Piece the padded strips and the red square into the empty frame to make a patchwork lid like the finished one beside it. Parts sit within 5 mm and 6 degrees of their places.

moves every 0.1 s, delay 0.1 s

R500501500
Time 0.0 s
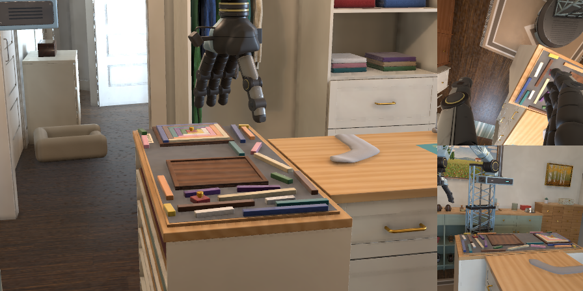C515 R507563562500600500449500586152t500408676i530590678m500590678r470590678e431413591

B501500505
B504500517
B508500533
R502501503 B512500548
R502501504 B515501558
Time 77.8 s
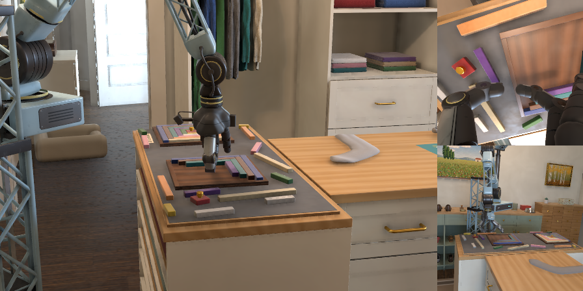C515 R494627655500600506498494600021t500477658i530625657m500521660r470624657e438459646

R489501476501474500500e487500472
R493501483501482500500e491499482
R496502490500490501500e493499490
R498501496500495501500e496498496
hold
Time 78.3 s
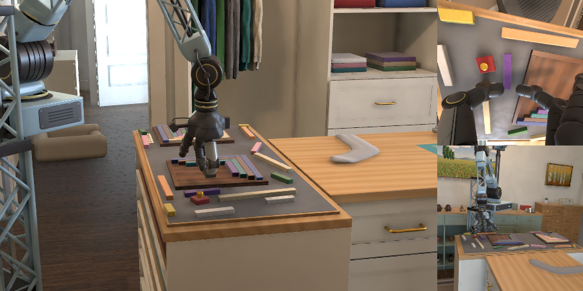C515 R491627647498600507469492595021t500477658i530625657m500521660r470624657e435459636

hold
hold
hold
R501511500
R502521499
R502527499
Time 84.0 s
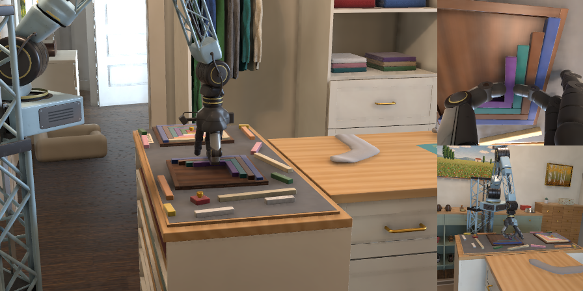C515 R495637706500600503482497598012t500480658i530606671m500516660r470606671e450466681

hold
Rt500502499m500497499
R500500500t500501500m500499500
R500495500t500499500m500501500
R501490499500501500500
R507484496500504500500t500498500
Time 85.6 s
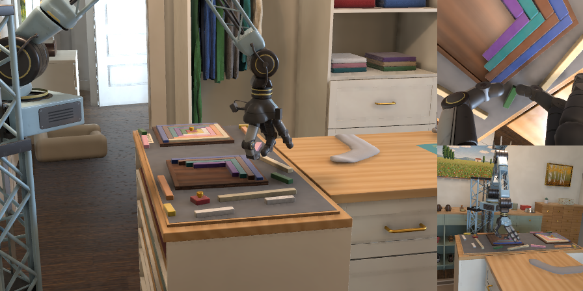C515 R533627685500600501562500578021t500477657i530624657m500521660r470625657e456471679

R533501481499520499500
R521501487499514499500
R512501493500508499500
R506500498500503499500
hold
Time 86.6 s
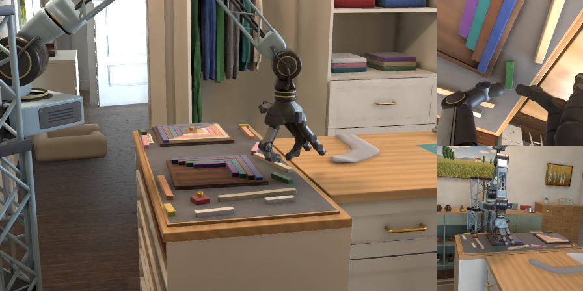C515 R546627677500600500582500558021t500477658i530624657m500521660r470625657e463479679

hold
R500511500
R499521500500501500500
R498527500
R498526500500501500500
R499520500
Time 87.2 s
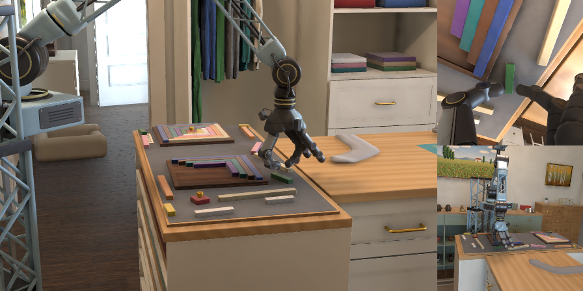C515 R546634677500600500582500557021t500477658i530625657m500521660r470625657e466483680

R500514500
hold
hold
hold
hold
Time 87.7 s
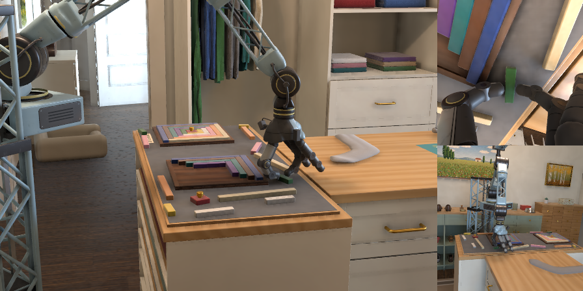C515 R546639677500600500582500557021t500477658i530625657m500521660r470625657e468486680

Rt500502500m500498500
Rt500505500m500495500
hold
Rt500504500m500495500
Rt500503500m500495500
Rt500499500m500498499
R500502500t500501499i500494505m500496498r500497503
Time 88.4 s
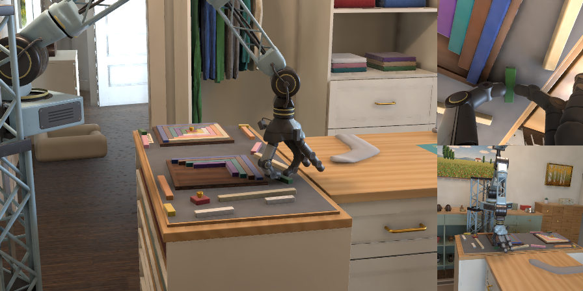C515 R546639677500600500582500557012t500481658i530625657m500516661r470625657e468486680

Ri500493506r500493506
R500501500t500503499i500493506m500496498r500492507
R500497500i500492506r500493506
R500493500i500492506r500494504
R499487500i500493505
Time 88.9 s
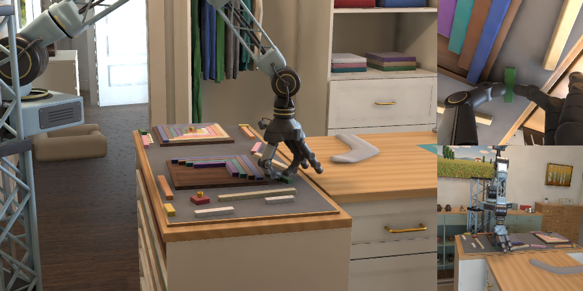C515 R546638677500600500582500557012t500480658i530616664m500516660r470617664e467485680

R498483500i500493504
R493481503500502500500t500503498r500495503
R484482506500505500500i500496502r500493505
R473486511500508500500
R463490513500510500500
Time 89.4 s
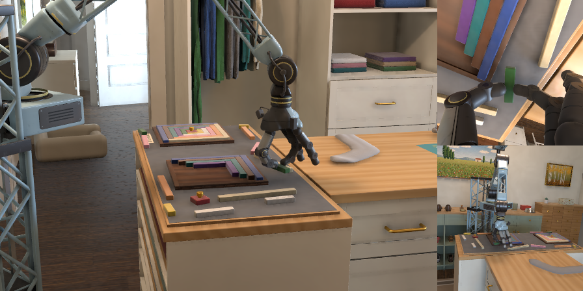C515 R541630679500600500585500553012t500480658i530607670m500516660r470609669e461477682

R455494517501513499500i500498501
R449497519501515499500
R446499520500515499500
R448500520500514500500
R456501518500513500500
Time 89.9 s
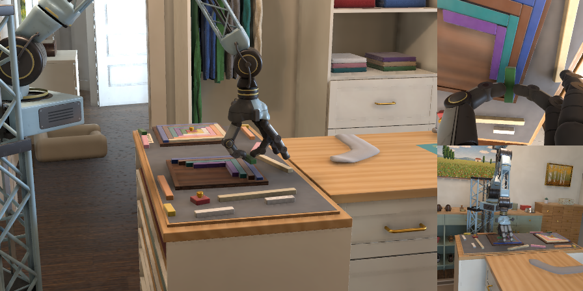C515 R519627687503600501594497533012t500480658i530605671m500516660r470606671e450466688

R465501512500510500500
R477501508500506500500
R486501505500504501500
R494501503500502501500
hold
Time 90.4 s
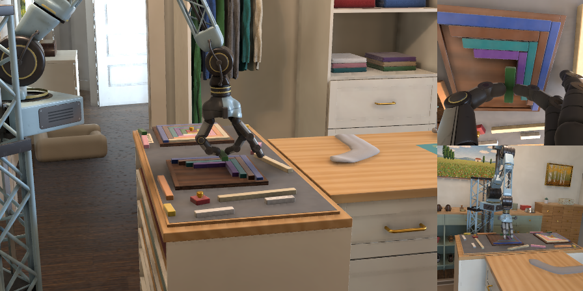C515 R502627693503600500599497516012t500480658i530605671m500516660r470606671e441460694

R500501500
hold
hold
R502507500
R503514499500499500500
R504518499
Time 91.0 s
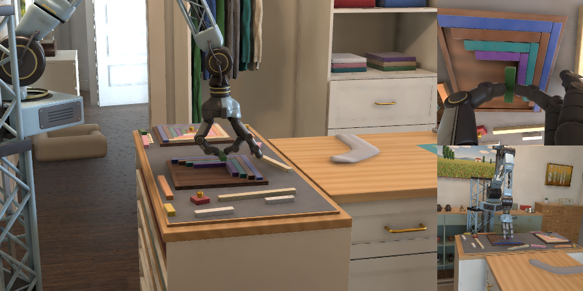C515 R503628694503600500599497517012t500480658i530605671m500516660r470606671e444462694

R503516499
R501514500
R501513501
R503509504
R504505506
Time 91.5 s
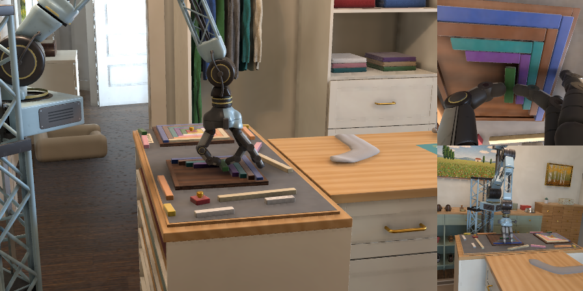C515 R504636694503600500598497517012t500480658i530605671m500516660r470606671e449466694

R503503505
R501504502
hold
hold
Rt500502499m500498500
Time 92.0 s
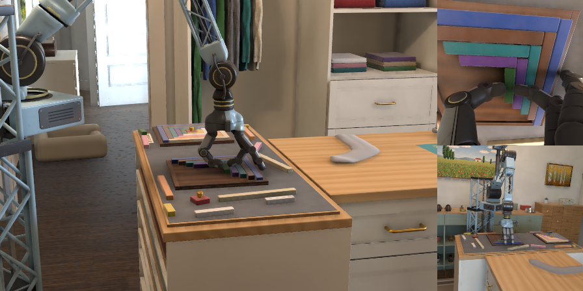C515 R505637695503600500598497518012t500480658i530605671m500515660r470606671e449467695

R500500499t500501500m500499500
R500495499t500499500m500501500
R499490501500499500500
R495484508500494500500t500498500
R489482516500488500500t500496500i500508495m500505500r500508495
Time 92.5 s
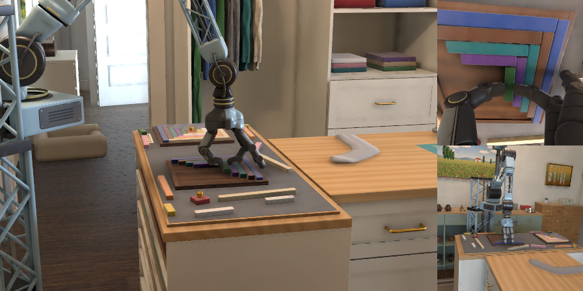C515 R505634696503600500598497519013t500480658i530605671m500516660r470606671e446464695

R483484528500479500500t500497500i500512492r500513491
R477489537500471500500i500513491r500512491
R471494546500465501500i500510493r500507494
R468498551500461501500i500508494r500505496
R466499554500459501500i500506496r500507493
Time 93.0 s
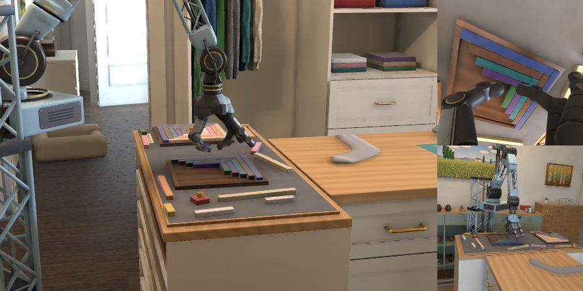C515 R493627713503600502578497562021t500477658i530619661m500521660r470616664e437458699

R466500554500458501500i500504497r500509492
R466501554500458501500t500501500i500502498r500505496
R466502554500459500500i500501499r500503497
R466502554500459500500r500505496
R465501554500459501500r500503497
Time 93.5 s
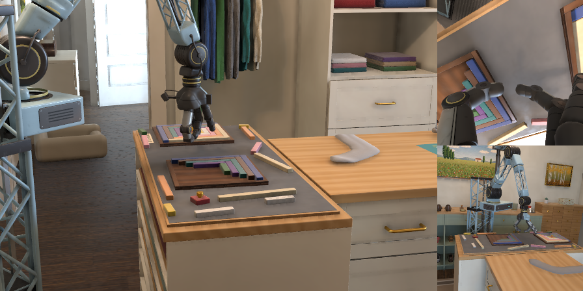C515 R476627742501600502513498599021t500477658i530624657m500521660r470622659e432457708

R466501554500459501500
R467501554500459500500
R466501554500459500500e492503519
R466501554501459500500e494505519
R466501554501459500500
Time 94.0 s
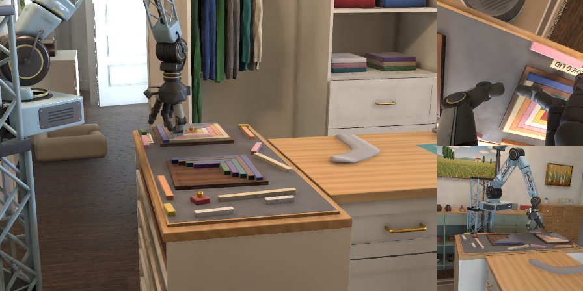C515 R458627770500600501441499581020t500477658i530625657m500521660r470625657e430460720

R466501554500459500500
R466501554500459500500
R466501554500459500500
R466501554501459500500
R467502552501460500500
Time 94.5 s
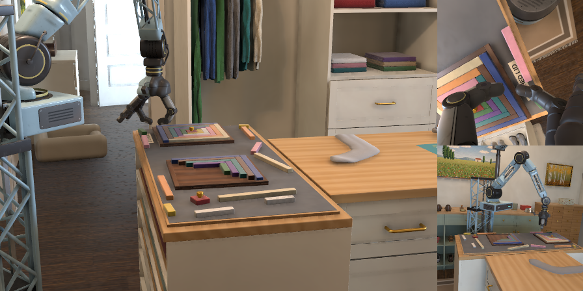C515 R441627796500600500403500525020t500477658i530625657m500521660r470625657e430466729

R471502545501466500500
R478501535501473500500
R485501523501482500500
R491501513500490500500
R497501506501496500500
